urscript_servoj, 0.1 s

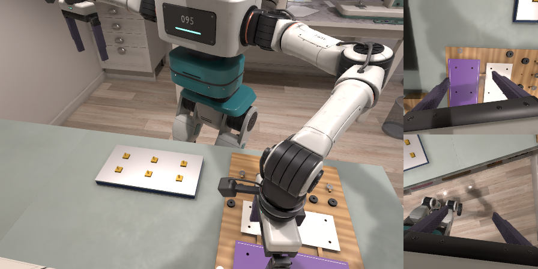R joints 118 80 -88 128 -66 110 -127, 299 -329 230, 0 0 -100, 0 -100 0, 128. L joints 100 58 -107 70 -82 84 -47, 525 461 78, 0 0 -100, -84 -55 0, 122. Torso joints 318. Base. Camera 766 479 587, -61 -42 -67, -57 82 0
servoj([2.0658, 1.3876, -1.5331, 2.2395, -1.1571, 1.9147, -2.2132]) # right
rq_move(0) # right
servoj([1.7444, 1.0192, -1.8725, 1.2176, -1.4283, 1.4578, -0.8131]) # left
rq_move(13) # left
set_torso([0.318])
set_base([0.000, 0.000, 0.0000])

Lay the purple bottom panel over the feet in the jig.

servoj([2.0652, 1.3865, -1.5338, 2.2382, -1.1580, 1.9147, -2.2137]) # right
servoj([1.7130, 1.0286, -1.8572, 1.0872, -1.4250, 1.4604, -1.0808]) # left
set_base([0.000, 0.000, 0.0001])
